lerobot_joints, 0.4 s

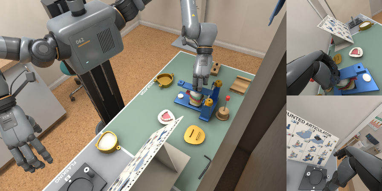R joints 45 131 -40 114 -67 53 -158, 467 -380 310, -1 0 -100, 98 -17 -1, 96, tips 17 -13 122, 29 106 123, 6 107 125, -18 107 121. L joints 106 93 -116 122 115 -30 -21, 532 232 140, 3 -3 -100, -60 80 -4, 21, tips 17 -28 123, 25 -65 124, 6 -66 124, -13 -41 62. Torso joints 663. Base. Camera 888 -261 766, -57 34 -75, 63 77 -14
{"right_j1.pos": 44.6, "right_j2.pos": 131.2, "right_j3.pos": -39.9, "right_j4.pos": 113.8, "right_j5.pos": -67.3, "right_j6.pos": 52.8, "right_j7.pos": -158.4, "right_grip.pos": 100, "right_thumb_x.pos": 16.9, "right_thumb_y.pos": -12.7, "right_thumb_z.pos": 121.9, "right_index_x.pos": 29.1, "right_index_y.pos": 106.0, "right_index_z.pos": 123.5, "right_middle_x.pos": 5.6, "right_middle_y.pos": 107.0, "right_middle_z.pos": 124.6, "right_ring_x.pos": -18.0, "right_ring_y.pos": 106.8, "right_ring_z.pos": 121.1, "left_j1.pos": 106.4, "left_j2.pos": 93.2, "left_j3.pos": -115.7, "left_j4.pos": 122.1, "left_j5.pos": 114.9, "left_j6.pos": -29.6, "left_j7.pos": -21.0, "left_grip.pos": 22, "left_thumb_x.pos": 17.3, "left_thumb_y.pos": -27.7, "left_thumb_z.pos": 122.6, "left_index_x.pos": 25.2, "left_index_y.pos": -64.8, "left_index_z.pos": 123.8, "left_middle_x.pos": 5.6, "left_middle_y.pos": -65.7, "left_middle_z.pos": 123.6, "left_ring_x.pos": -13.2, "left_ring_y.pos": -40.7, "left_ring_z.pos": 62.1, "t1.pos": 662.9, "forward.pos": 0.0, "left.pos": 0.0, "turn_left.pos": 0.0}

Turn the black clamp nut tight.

{"right_j1.pos": 44.5, "right_j2.pos": 131.0, "right_j3.pos": -39.8, "right_j4.pos": 113.6, "right_j5.pos": -67.3, "right_j6.pos": 52.9, "right_j7.pos": -158.4, "right_grip.pos": 100, "right_thumb_x.pos": 16.8, "right_thumb_y.pos": -12.7, "right_thumb_z.pos": 121.9, "right_index_x.pos": 29.1, "right_index_y.pos": 105.9, "right_index_z.pos": 123.5, "right_middle_x.pos": 5.6, "right_middle_y.pos": 107.0, "right_middle_z.pos": 124.6, "right_ring_x.pos": -18.0, "right_ring_y.pos": 106.8, "right_ring_z.pos": 121.1, "left_j1.pos": 97.6, "left_j2.pos": 88.2, "left_j3.pos": -103.7, "left_j4.pos": 110.3, "left_j5.pos": 137.2, "left_j6.pos": -44.1, "left_j7.pos": -55.7, "left_grip.pos": 6, "left_thumb_x.pos": 20.2, "left_thumb_y.pos": -56.8, "left_thumb_z.pos": 111.6, "left_index_x.pos": 24.1, "left_index_y.pos": -51.2, "left_index_z.pos": 119.2, "left_middle_x.pos": 5.6, "left_middle_y.pos": -51.6, "left_middle_z.pos": 118.0, "left_ring_x.pos": -13.3, "left_ring_y.pos": -41.2, "left_ring_z.pos": 57.6, "t1.pos": 662.6, "forward.pos": 0.0, "left.pos": 0.0, "turn_left.pos": 0.0}
